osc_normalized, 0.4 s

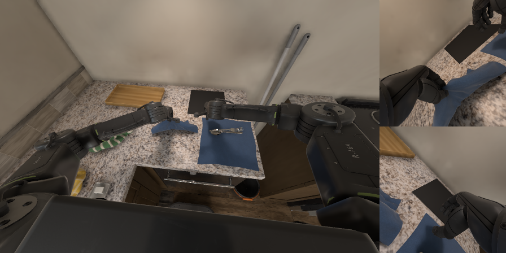R 591 -39 1012, 12 2 -99, 99 9 12, 35, tips 12 16 104, 18 63 105, 3 63 105, -10 63 102, -23 66 92. L 530 152 1018, 5 0 -100, -100 0 -5, 0, tips 13 -38 103, 17 -49 105, 4 -46 104, -11 -43 102, -23 -44 92. Base. Head 6 54. Camera 127 8 1541, 58 6 -81, 10 -100 0

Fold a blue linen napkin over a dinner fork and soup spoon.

[0.000, 0.000, 0.000, 0.000, 0.000, 0.000, 0.14, 0.000, 0.000, 0.000, 0.000, 0.000, 0.000, 0.000, 0.000, 0.000, 0.000, 0.000, 0.000, 0.000, 0.000, 0.000, 0.007, 0.007, 0.095, -0.015, -0.101, -0.016, 1.00, 0.000, 0.000, 0.000, 0.000, 0.000, 0.000, 0.000, 0.000, 0.000, 0.000, 0.000, 0.000, 0.000, 0.000, 0.000, 0.000, 0.000, 0.000, 0.000, 0.000]
